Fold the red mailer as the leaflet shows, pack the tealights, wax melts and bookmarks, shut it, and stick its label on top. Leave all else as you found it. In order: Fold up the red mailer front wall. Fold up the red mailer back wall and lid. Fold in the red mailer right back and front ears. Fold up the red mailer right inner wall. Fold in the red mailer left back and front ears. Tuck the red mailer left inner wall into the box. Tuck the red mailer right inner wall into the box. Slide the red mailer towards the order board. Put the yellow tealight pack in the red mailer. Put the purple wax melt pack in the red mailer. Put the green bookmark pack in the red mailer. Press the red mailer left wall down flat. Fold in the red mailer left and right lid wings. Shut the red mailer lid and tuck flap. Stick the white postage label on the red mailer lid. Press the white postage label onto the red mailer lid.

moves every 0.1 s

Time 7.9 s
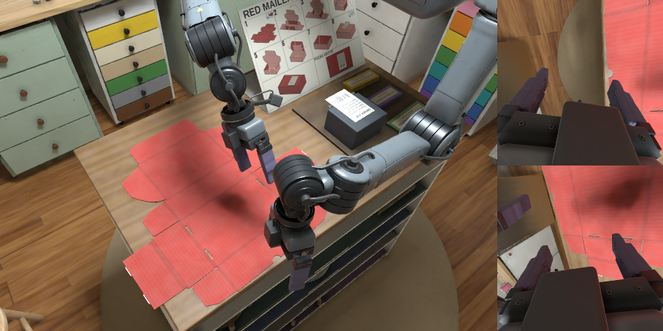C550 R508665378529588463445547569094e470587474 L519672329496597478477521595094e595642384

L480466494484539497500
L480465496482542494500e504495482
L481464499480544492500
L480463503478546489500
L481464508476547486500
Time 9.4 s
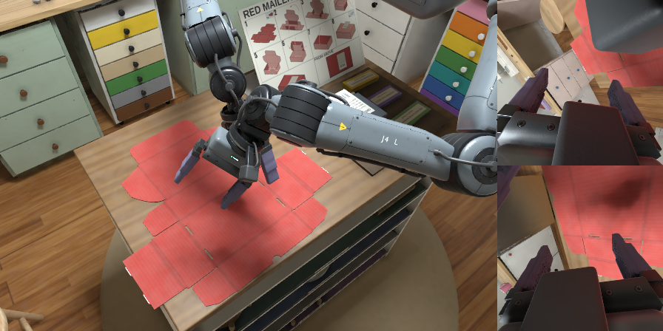C550 R508665378529588463445547569094e470587474 L478651358442579482581555480094e588614344

L510513510509510491500e492458474
L515506505504513490500e493458477
L516499504498517491500e493459481
L517494503493520492500e494459484
L520493500491520492500e496460487
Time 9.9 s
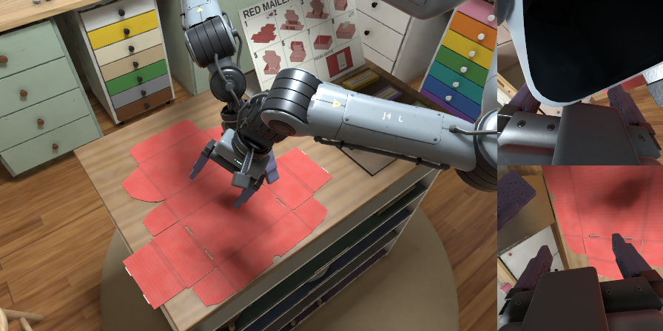C550 R507665378529588463445547569094e470588474 L485654361452588497582543462094e585591332

L524495496491518491500e498462489
L527497492492517490500e501464490
L529499488493515490500e502466492
L531501486495512489500e504469493
L535509487497510488500e505475495
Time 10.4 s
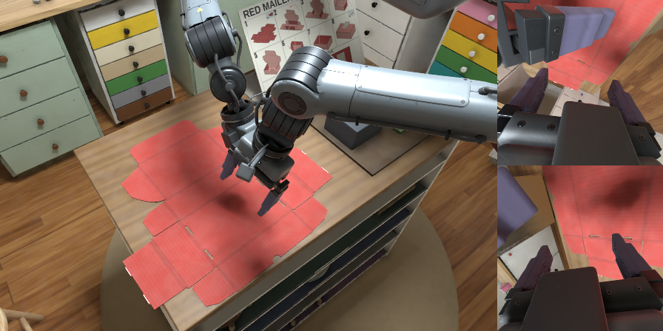C550 R507665378529588463445547569094e470587474 L501653356470595496569519430094e586572327

L538517489499507488500e507484496
L538521490500505488500e506489497
L536521491501504489500e504490498
L533517492501503490500e505493498
L530514493501502491500e505494498
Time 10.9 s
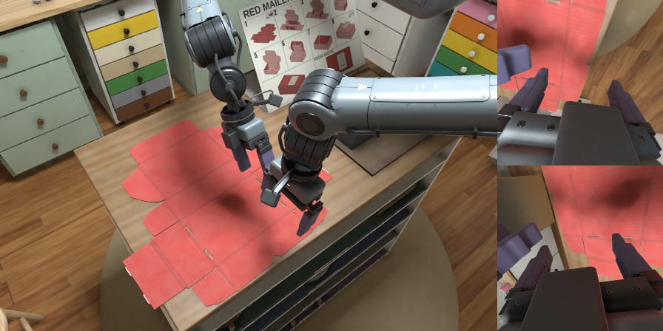C550 R508665378529588463445547569094e470587474 L521663351490599498564505424094e590566325

L525512495501501493500e503496499
L520509496501501494500e503496499
L515506496501501496500e502496499
L510504497501501497500
L505501499
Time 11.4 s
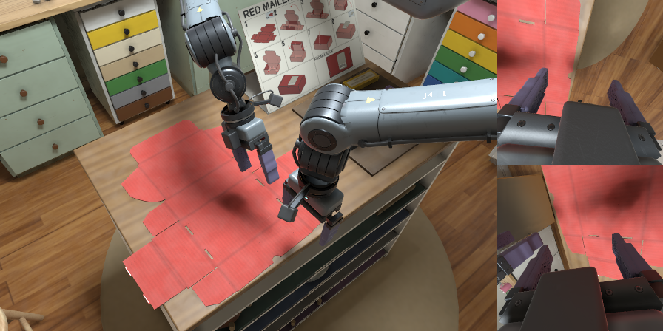C550 R508665378529588463445547569094e470587474 L531667349500600500563500422094e592564324

hold
hold
hold
R500511500500500500460 L499510500500500500460
R500523500500500500460 L500521500500500500460
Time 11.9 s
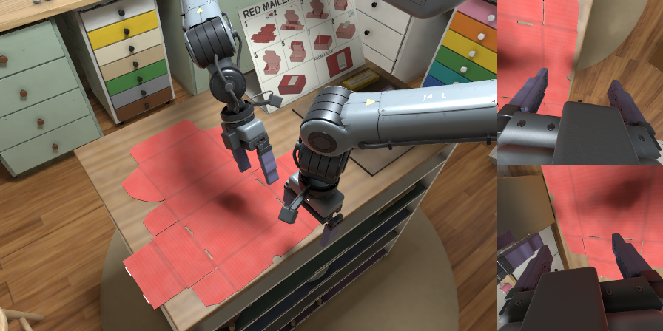C550 R507666378529588463445547569094e470588474 L531669348500600500563500422094e591565324

R501527501500500500460 L501526501500500500460
R500524500 L500524501
R500515500500500500500 L499514500500500500460
R500505500500500500460 L500504500500500500460
R500500499500500500460 L500500499500500500460
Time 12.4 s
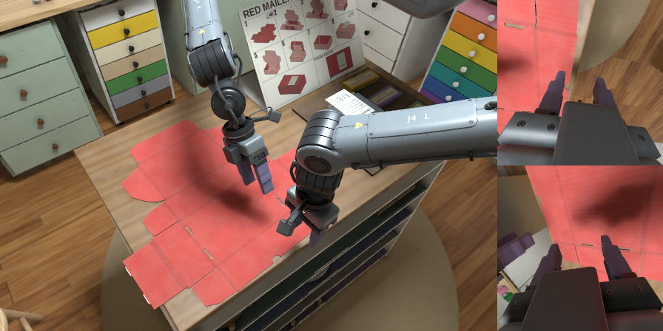C550 R508676378530588463445547569055e472593473 L531678349500600500563500422038e589570325

R500500500500500500460 L500500500500500500462
R500500500500500500460 L500500500
hold
hold
hold
